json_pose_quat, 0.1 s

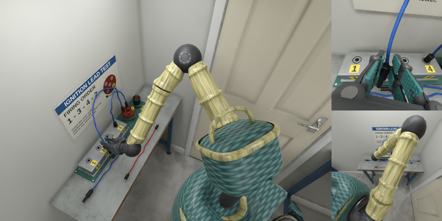R 672 148 155, 78 30 -55, 25 -96 -15, 19. Base. Camera 32 272 1129, 49 -42 -76, -62 -78 3
{"arm": {"position": [0.672, 0.148, 0.155], "rotation": [0.128, -0.878, -0.078, -0.455], "gripper": 0.019}, "base": [0.000, 0.000, 0.000]}

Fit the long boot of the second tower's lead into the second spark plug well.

{"arm": {"position": [0.700, 0.148, 0.156], "rotation": [0.148, -0.830, -0.147, -0.517], "gripper": 0.000}}
